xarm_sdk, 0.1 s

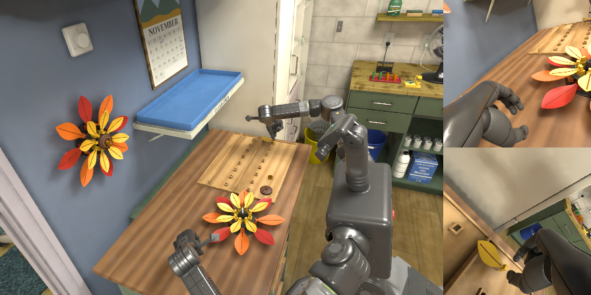R 488 -537 62, -22 -3 -98, 7 -100 2, 8, tips 15 31 125, 15 63 126, 7 44 74, -10 40 67, -21 39 60. L 533 248 63, -8 -37 -93, -78 60 -17, 26, tips 15 -26 124, 24 -68 126, 6 -67 125, -10 -40 66, -21 -39 60. Base. Camera 145 752 920, 38 -73 -57, -90 -42 -6
right.set_servo_cartesian([488.5, -536.6, 62.1, 178.8, 12.6, 3.7])
right.set_gripper_position(69)
right.move_thumb(15.0, 30.5, 124.5)
right.move_index(15.1, 63.1, 125.6)
right.move_middle(6.7, 43.6, 73.9)
right.move_ring(-10.2, 40.4, 66.5)
right.move_little(-21.3, 38.9, 59.7)
left.set_servo_cartesian([533.3, 247.8, 63.3, -169.6, -19.8, -131.2])
left.set_gripper_position(233)
left.move_thumb(15.0, -26.1, 124.5)
left.move_index(23.5, -67.5, 125.7)
left.move_middle(6.2, -67.4, 125.1)
left.move_ring(-9.7, -40.0, 66.3)
left.move_little(-21.3, -39.1, 59.7)
base.move(0.0, 0.0, 0.0)

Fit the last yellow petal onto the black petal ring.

right.set_servo_cartesian([489.4, -536.8, 57.8, 178.8, 12.5, 3.7])
right.set_gripper_position(71)
right.move_thumb(15.2, 30.8, 124.8)
right.move_index(14.9, 63.1, 125.5)
right.move_middle(6.6, 43.6, 74.1)
right.move_ring(-10.3, 40.5, 66.5)
right.move_little(-20.9, 38.8, 59.8)
left.set_servo_cartesian([533.4, 247.5, 63.4, -169.6, -19.8, -131.2])
left.set_gripper_position(235)
left.move_thumb(15.2, -26.5, 124.1)
left.move_index(23.6, -67.6, 126.0)
left.move_middle(6.2, -67.5, 125.1)
left.move_ring(-9.7, -40.0, 66.6)
left.move_little(-21.0, -39.3, 59.8)
base.move(0.2, 0.0, 0.0)
